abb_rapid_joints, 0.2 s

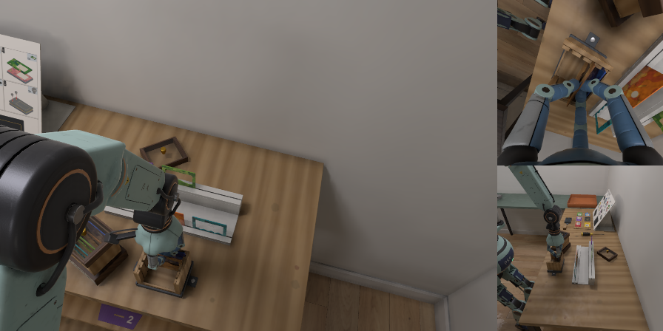R joints -1 24 121 -2 30 0, 391 6 894, -4 -1 -100, 100 4 -4, 1, tips 0 -10 146, 6 5 146, -6 5 146. Torso joints 285. Base. Camera 97 -197 1701, 59 9 -80, 28 -95 10
MoveAbsJ [-1.3,23.9,120.5,-1.6,30.4,0.4], vmax, fine, tool0;
g_MoveTo 0.9;
Set_thumb [0.0,-9.6,146.4];
Set_index [6.2,4.7,145.8];
Set_middle [-6.1,5.0,146.0];
Set_torso [284.7];
Set_base [0.0,0.0,0.0];

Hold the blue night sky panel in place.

MoveAbsJ [-1.3,22.3,120.3,-1.4,32.2,0.3], vmax, fine, tool0;
g_MoveTo 11.6;
Set_thumb [0.0,-19.1,146.4];
Set_index [14.8,9.3,145.7];
Set_middle [-15.1,9.5,146.0];
